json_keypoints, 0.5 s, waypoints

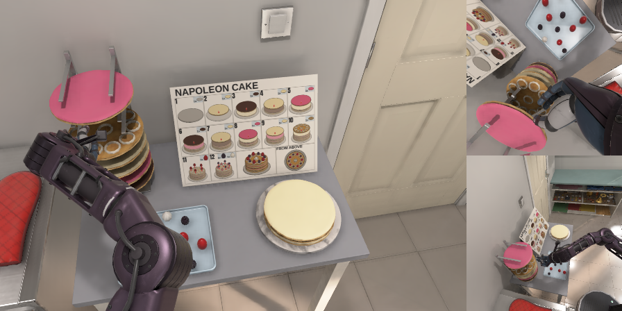R 682 4 1137, 97 22 -14, -14 -3 -99, 18, tips 12 24 104, 20 55 106, 5 55 105, -8 34 56, -18 33 50. Base. Camera 140 -344 1721, 65 4 -76, 5 -100 -1
{"arm": {"points": [566.1, -21.8, 1154.1, 684.7, 4.9, 1156.4, 679.4, 3.7, 1118.3], "thumb": [12.4, 23.8, 104.2], "index": [19.9, 54.9, 105.6], "middle": [5.3, 54.9, 105.4], "ring": [-8.1, 34.0, 55.6], "little": [-17.6, 32.7, 49.9]}, "base": [0.0, 0.0, 0.000]}

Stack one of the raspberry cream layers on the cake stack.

{"arm": {"points": [615.1, -10.3, 1154.2, 733.7, 16.4, 1156.7, 728.4, 15.2, 1118.2], "thumb": [13.0, 23.9, 104.5], "index": [19.5, 55.7, 105.5], "middle": [5.4, 54.8, 105.4], "ring": [-8.1, 33.7, 55.6], "little": [-18.0, 33.2, 49.4]}}
